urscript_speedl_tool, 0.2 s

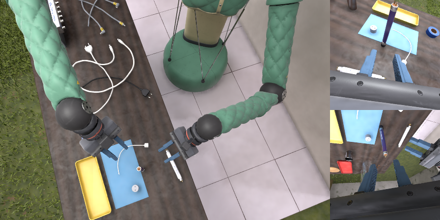R -144 726 73, 42 82 -38, 67 0 74, 36. L 6 858 73, -72 56 -40, -49 0 87, 36. Camera 966, 1 96 28, 100 -1 0

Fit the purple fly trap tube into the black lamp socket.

halt
